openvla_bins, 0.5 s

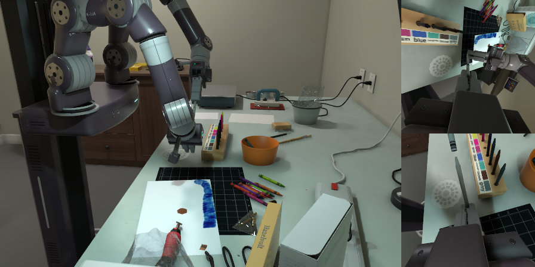R -33 42 993, 10 42 90, 99 4 -13, 7. L -16 -115 1073, -9 90 -42, -10 -43 -90, 8. Base. Camera 442, -1 -94 -34

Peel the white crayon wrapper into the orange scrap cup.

128 128 128 128 128 128 16 196 148 111 161 119 100 17 128 128 128
